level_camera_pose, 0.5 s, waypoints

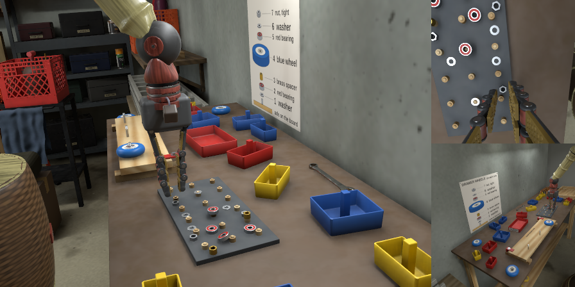R -111 327 752, -1 100 1, -96 -1 -28, 19. Base. Camera 387, -2 31 95, 100 7 0
R472582438499600501404499472019 B500500500

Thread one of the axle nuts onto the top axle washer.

R472589439500600500405500470019
